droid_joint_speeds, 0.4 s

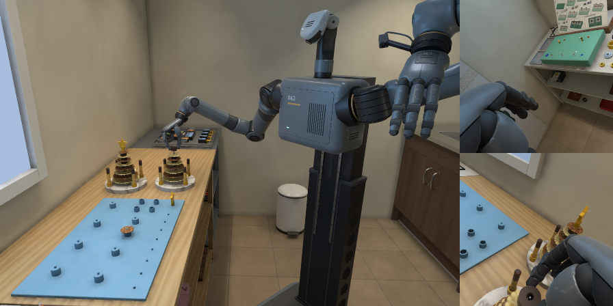R joints -22 38 46 116 65 -83 8, 367 -562 187, 7 32 -94, 94 -34 -4, 13, tips 17 23 123, 25 62 125, 6 44 68, -13 41 61. L joints 80 139 -62 114 -71 72 -160, 393 441 476, 0 0 -100, -94 -34 0, 96, tips 17 13 122, 29 -106 123, 6 -107 125, -18 -107 121. Torso joints 740. Base. Camera 1006 690 596, -59 -75 -30, -79 61 1

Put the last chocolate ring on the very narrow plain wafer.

[-0.01, -0.06, -0.06, -0.04, -0.05, 0.08, -0.06, 1.00, 0.000, 0.000, 0.000, 0.000, 0.000, 0.000, 0.000, 0.003, -0.003, 0.000, 0.000, 0.000, 0.00, 0.00, 0.00, 0.00, 0.00, 0.00, 0.00, 0.00, 0.000, 0.000, 0.000, 0.000, 0.000, 0.000, 0.000, 0.000, 0.000, 0.000, 0.000, 0.000, 0.000, 0.000, 0.000, 0.000]
